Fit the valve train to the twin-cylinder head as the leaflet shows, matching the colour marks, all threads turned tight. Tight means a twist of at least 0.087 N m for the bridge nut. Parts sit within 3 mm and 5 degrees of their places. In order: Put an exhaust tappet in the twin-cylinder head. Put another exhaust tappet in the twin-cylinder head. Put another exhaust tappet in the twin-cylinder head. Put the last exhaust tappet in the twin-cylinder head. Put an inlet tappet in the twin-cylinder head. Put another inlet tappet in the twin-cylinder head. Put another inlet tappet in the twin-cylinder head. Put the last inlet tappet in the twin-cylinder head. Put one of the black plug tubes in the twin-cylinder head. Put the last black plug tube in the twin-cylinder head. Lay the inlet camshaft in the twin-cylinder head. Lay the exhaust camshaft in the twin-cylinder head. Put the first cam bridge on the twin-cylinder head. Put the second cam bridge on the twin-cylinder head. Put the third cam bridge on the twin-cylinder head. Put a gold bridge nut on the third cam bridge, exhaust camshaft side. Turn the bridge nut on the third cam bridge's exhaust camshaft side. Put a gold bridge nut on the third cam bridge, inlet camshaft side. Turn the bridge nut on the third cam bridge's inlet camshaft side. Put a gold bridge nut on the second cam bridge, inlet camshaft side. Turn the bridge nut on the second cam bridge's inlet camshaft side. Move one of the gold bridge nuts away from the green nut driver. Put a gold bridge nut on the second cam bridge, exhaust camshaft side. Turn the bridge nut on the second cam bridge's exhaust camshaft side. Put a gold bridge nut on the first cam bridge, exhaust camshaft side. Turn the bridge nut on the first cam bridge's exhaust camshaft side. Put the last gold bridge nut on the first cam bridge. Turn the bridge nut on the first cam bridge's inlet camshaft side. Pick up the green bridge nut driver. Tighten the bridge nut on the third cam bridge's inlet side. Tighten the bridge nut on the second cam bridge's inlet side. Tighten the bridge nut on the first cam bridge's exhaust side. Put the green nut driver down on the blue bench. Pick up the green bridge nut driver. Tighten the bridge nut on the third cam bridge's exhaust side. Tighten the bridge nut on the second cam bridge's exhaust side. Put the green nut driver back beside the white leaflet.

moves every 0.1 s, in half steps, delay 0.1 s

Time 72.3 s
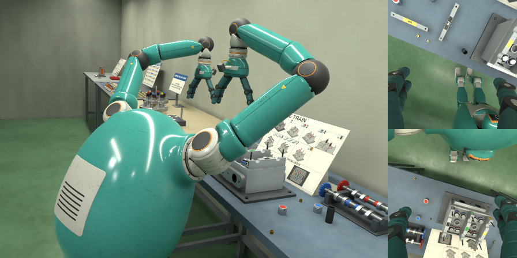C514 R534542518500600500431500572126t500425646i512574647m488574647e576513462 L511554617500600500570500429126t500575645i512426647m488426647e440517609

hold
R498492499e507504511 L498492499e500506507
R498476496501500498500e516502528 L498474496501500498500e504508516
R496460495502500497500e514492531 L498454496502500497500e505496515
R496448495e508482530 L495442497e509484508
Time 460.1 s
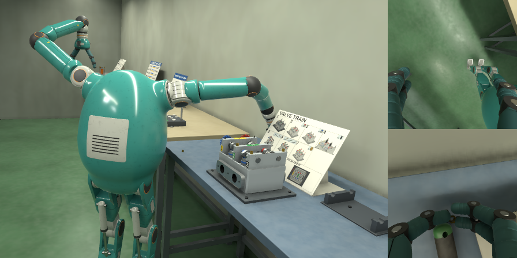C514 R625623678546589496527482405002t500489630i512506630m488510631e566537622 L339535730500600500598500480126t500575645i512426647m488426647e306506670

R424490527500462500500
R423494525498462501500
R423496523498464501500
R423496523501464502500
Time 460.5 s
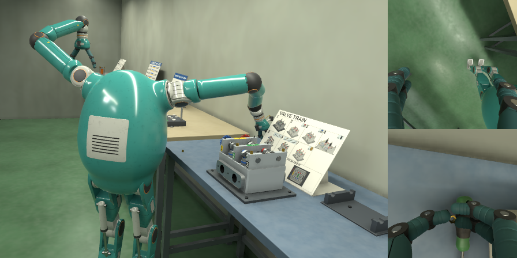C514 R608620685545589509553481417002t500489630i512506630m488510631e565532615 L339535730500600500598500480126t500575645i512426647m488426647e306506670

R421500524501464502500
R421502524500464500500
R420504522498462501500
R422504522498462501500
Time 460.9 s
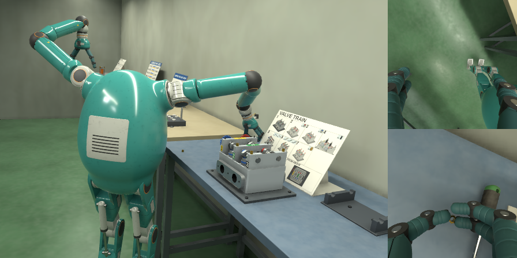C514 R590620690541589521573481435002t500489630i512506630m488510631e565531612 L339535730500600500598500480126t500575645i512426647m488426647e306506670

R420506522500462500500
R420510522501464502500
R420510522501464502500
R423510523500462500500
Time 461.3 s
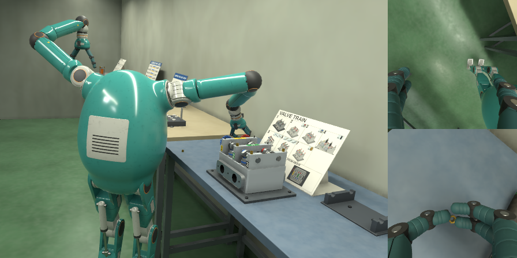C514 R572621695533589532589481458002t500489630i512506630m488510631e565531613 L339535730500600500598500480126t500575645i512426647m488426647e306506670

R422514522500462500500
R422516522498464501500
R422518522498464501500e503512530
R423518523500462500500e503512534
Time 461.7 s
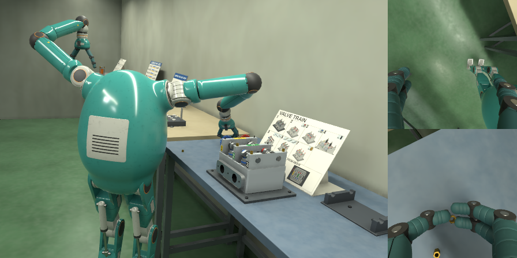C514 R554624700523589539597481485002t500489630i512506630m488510631e566533617 L339535730500600500598500480126t500575645i512426647m488426647e306506670

R424518523501462502500e500516538
R430522520501466502500e503516539 Le499502503
R441522517500476500500
R456516514500484500500
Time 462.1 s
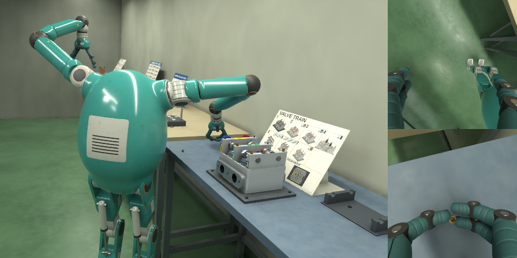C514 R538628705511589545598482512002t500489630i512506630m488510631e566536625 L339535730500600500598500480126t500575645i512426647m488426647e306506670

R477510508
R492514502
hold
R500502500
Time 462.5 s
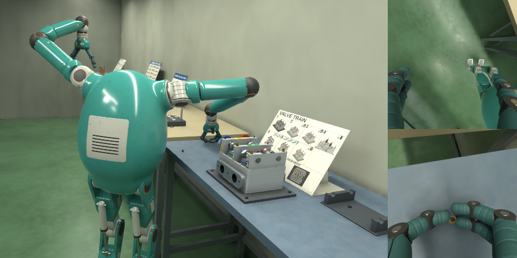C514 R531631707508589545596482519002t500489630i512506630m488510631e566539630 L339535730500600500598500480126t500575645i512426647m488426647e306506670

hold
R500500500
hold
R500504500
R500506500
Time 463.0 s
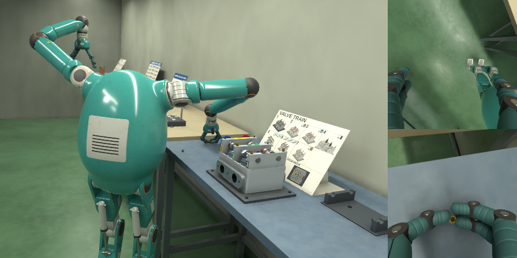C514 R531632707508589545596482519002t500489630i512506630m488510631e566540630 L339535730500600500598500480126t500575645i512426647m488426647e306506670

R500506500
R500508500
R500508500
R500500500
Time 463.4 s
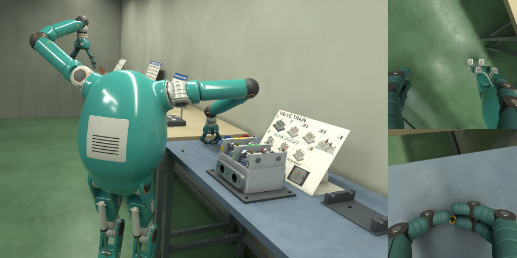C514 R531633707508589545596482519002t500489630i512506630m488510630e566540630 L339535730500600500598500480126t500575645i512426647m488426647e306506670

hold
hold
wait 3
Rt500501500m500497498
Rm500498499
